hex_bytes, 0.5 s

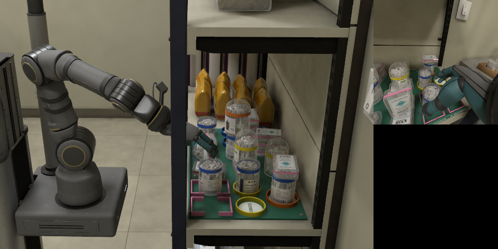R 35 517 1048, 43 79 45, 74 -3 -67, 70, tips 13 -2 105, 18 80 106, 3 81 105. Base. Camera 631, 0 40 92, 100 0 0

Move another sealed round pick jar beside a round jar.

70A8BF7B97DC83F88820E800800800800800800800800800800800800
